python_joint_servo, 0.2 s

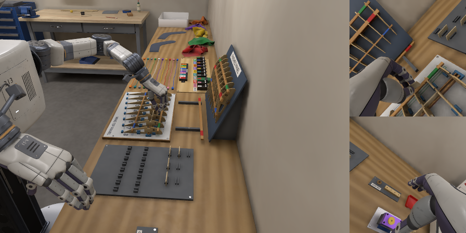R joints 79 88 -50 120 -96 84 -148, 451 -396 263, 0 -1 -100, 100 0 0, 96, tips 15 -12 123, 21 106 124, 4 106 125, -13 107 122, -28 104 102. L joints 76 64 -81 116 56 -58 44, 556 235 80, 5 -2 -100, -96 27 -6, 0, tips 15 -41 124, 24 -54 125, 6 -54 125, -10 -43 56, -22 -42 51. Torso joints 667. Base. Camera 691 -707 646, -6 84 -54, 100 7 1
right.servo_j([1.383, 1.529, -0.873, 2.102, -1.673, 1.469, -2.578])
right.gripper.move(0.096)
right.move_thumb(0.015, -0.012, 0.123)
right.move_index(0.021, 0.106, 0.124)
right.move_middle(0.004, 0.106, 0.125)
right.move_ring(-0.013, 0.107, 0.122)
right.move_little(-0.028, 0.104, 0.102)
left.servo_j([1.329, 1.109, -1.410, 2.023, 0.985, -1.017, 0.770])
left.gripper.move(0.000)
left.move_thumb(0.015, -0.041, 0.124)
left.move_index(0.024, -0.054, 0.125)
left.move_middle(0.006, -0.054, 0.125)
left.move_ring(-0.010, -0.043, 0.056)
left.move_little(-0.022, -0.042, 0.051)
torso.move(0.667)
base.move(0.000, 0.000, 0.000)

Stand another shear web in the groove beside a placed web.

right.servo_j([1.382, 1.528, -0.874, 2.102, -1.675, 1.469, -2.578])
left.servo_j([1.308, 1.264, -1.396, 2.029, 1.124, -0.916, 0.566])
left.move_thumb(0.017, -0.055, 0.119)
left.move_index(0.022, -0.048, 0.123)
left.move_middle(0.006, -0.047, 0.122)
left.move_ring(-0.011, -0.043, 0.056)
left.move_little(-0.021, -0.042, 0.051)
